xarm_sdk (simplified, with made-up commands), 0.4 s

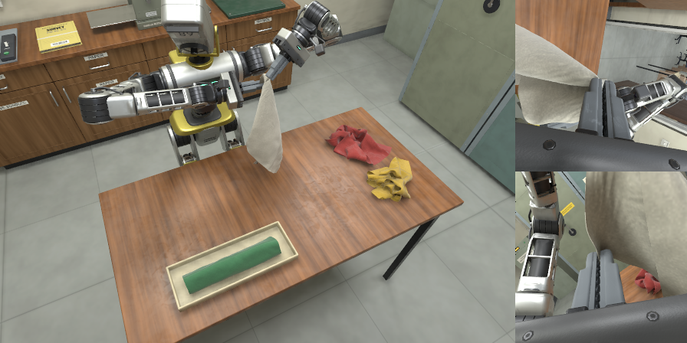R 296 124 1219, 10 99 0, 90 -9 -43, 2. L 367 128 1297, 17 -75 -63, -6 -65 76, 2. Base. Camera 1115 -266 1845, -59 28 -76, 42 91 1
right.set_servo_cartesian([295.9, 124.4, 1219.2, -90.4, -64.8, -5.4])
right.set_gripper_position(14)
left.set_servo_cartesian([367.0, 128.1, 1297.4, 129.9, -8.7, 5.5])
left.set_gripper_position(13)
base.move(0.0, 0.0, 0.0)

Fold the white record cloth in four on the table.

right.set_servo_cartesian([298.5, 115.6, 1239.2, -105.8, -67.9, 10.1])
right.set_gripper_position(0)
left.set_servo_cartesian([367.1, 128.0, 1297.6, 129.9, -8.7, 5.5])
left.set_gripper_position(0)
base.move(0.1, 0.0, 0.0)
